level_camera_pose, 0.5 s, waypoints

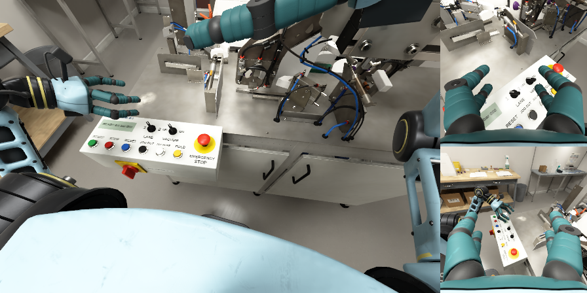R 12 33 186, -81 33 49, 49 -9 87, 112, tips 19 -66 131, 19 66 131, -19 66 131, -19 -66 131. L -250 287 318, 65 55 53, 67 -8 -74, 77, tips 19 47 131, 19 -46 131, -19 -46 131, -19 46 131. Base. Head 15 60. Camera 470, 0 86 50, 100 0 0
R503508296419533549549491587112t500500500i500500500m500500500r500500500 L437572329565555553567492426077t500500500i500500500m500500500r500500500 B500500500 E500500

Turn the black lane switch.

L443592320573562530552480417077i500499500m500499500r500501500
